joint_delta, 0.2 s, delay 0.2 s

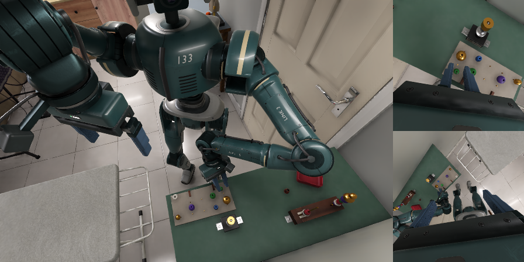R joints 136 5 -104 71 -44 97 -117, 416 24 1321, 0 0 -100, 0 -100 0, 110. L joints 73 43 -118 135 34 -98 -31, 312 223 901, 36 36 -86, 73 -69 2, 24. Torso joints 486. Base. Camera 538 243 1609, -52 -22 -82, -29 96 -8

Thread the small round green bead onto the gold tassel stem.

L492492500487498505500500
